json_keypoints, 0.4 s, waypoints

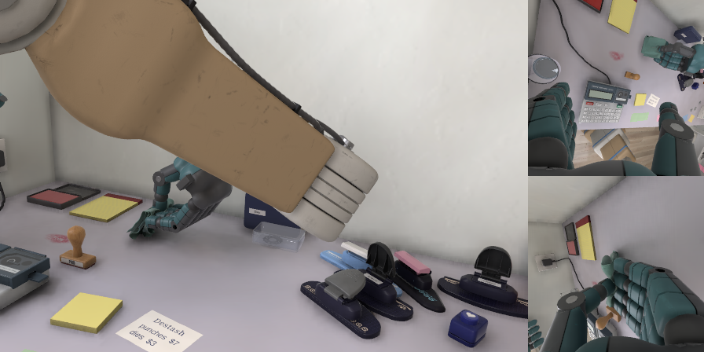R 566 -488 74, 55 44 -71, -56 -43 -70, 0, tips 0 -15 179, 43 6 183, 14 6 183, -14 6 183, -43 6 183. L 598 -119 270, -15 -40 -90, -40 -81 42, 156, tips 0 97 180, 43 -93 183, 14 -93 183, -14 -93 183, -43 -93 183. Camera -293 -282 426, 86 -43 -29, -43 -90 7
{"right": {"points": [499.6, -540.7, 159.2, 571.5, -483.8, 81.1, 560.3, -492.5, 67.0], "thumb": [0.0, -14.6, 179.4], "index": [42.7, 6.4, 183.2], "middle": [14.2, 6.5, 183.2], "ring": [-14.2, 6.5, 183.2], "little": [-42.7, 6.3, 183.1]}, "left": {"points": [615.9, -71.2, 378.7, 562.5, -190.6, 307.6, 633.7, -47.6, 232.8], "thumb": [0.0, 96.6, 180.2], "index": [42.7, -93.4, 183.4], "middle": [14.2, -93.4, 183.4], "ring": [-14.2, -93.4, 183.4], "little": [-42.7, -93.4, 183.4]}}

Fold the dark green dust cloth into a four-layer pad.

{"right": {"points": [473.4, -562.4, 137.0, 545.2, -505.7, 58.8, 534.0, -514.4, 44.7], "thumb": [0.0, 11.9, 165.1], "index": [42.7, -5.0, 177.7], "middle": [14.2, -4.9, 177.7], "ring": [-14.2, -5.0, 177.7], "little": [-42.7, -5.0, 177.7]}, "left": {"points": [616.0, -71.2, 378.8, 562.7, -190.7, 307.6, 633.8, -47.6, 232.8]}}
